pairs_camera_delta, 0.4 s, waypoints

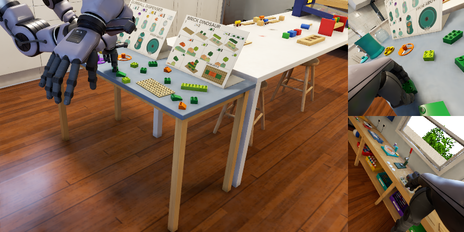R -215 -56 752, -15 91 38, -33 32 -89, 96, tips 15 -12 123, 26 105 124, 5 106 125, -16 106 122, -40 102 103. L -314 -258 1767, 2 86 50, 18 49 -85, 29, tips 15 -22 124, 22 -67 126, 5 -67 125, -11 -40 66, -27 -37 60. Base. Camera 677, 6 -87 -49

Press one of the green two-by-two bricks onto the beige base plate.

R: thumb thumb_x=+0 thumb_y=+0 thumb_z=+0 | L: position x=+3 y=-6 z=-6 rotation rx=+0.0 ry=+0.9 rz=+0.5 grip=-18 thumb thumb_x=+2 thumb_y=-24 thumb_z=-7 index index_x=-1 index_y=+12 index_z=-4 middle middle_x=+0 middle_y=+11 middle_z=-4 ring ring_x=+0 ring_y=+0 ring_z=-3 little little_x=+0 little_y=+0 little_z=-2 | base forward=+0 left=+0 turn_left=+0.0
